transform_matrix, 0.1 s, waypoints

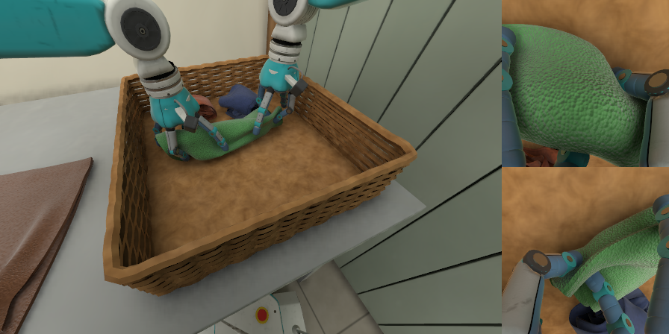R 532 -97 41, -5 11 -99, 59 80 6, 5, tips 0 -13 123, 76 0 122, 0 6 119, -82 0 120. L 465 93 26, 3 -7 -100, -96 26 -5, 7, tips 0 34 123, 77 0 121, 0 14 117, -76 0 122. Base. Head -6 49. Camera 154 -8 291, 66 -7 -75, -10 -99 0
right matrix: -0.806 0.591 -0.047 0.532 0.584 0.805 0.107 -0.097 0.101 0.059 -0.993 0.041; gripper: 0.005; thumb: 0.000 -0.013 0.123; index: 0.076 0.000 0.122; middle: 0.000 0.006 0.119; ring: -0.082 0.000 0.120
left matrix: -0.265 -0.964 0.031 0.465 -0.962 0.262 -0.073 0.093 0.062 -0.049 -0.997 0.026; gripper: 0.007; thumb: 0.000 0.034 0.123; index: 0.077 0.000 0.121; middle: 0.000 0.014 0.117; ring: -0.076 0.000 0.122
base: 0.000 0.000 0.000
head: -0.102 0.848

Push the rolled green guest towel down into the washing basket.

right matrix: -0.811 0.584 -0.042 0.535 0.577 0.809 0.111 -0.096 0.098 0.066 -0.993 0.040; gripper: 0.000; thumb: 0.000 0.000 0.116; index: 0.078 0.000 0.121; middle: 0.000 -0.006 0.112; ring: -0.086 0.000 0.118
left matrix: -0.276 -0.961 0.032 0.464 -0.959 0.272 -0.081 0.093 0.069 -0.053 -0.996 0.025; gripper: 0.000; thumb: 0.000 0.015 0.117; index: 0.075 0.000 0.122; middle: 0.000 0.029 0.105; ring: -0.075 0.000 0.122
base: 0.000 0.000 0.001
head: -0.103 0.843
